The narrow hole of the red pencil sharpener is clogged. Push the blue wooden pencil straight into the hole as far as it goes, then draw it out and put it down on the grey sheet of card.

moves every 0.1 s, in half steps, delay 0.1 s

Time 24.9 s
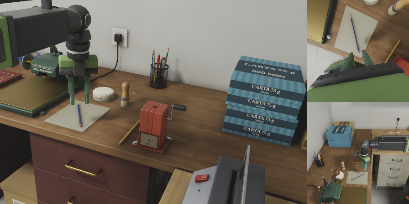C525 R450603460499600504596500527032e443536433

done
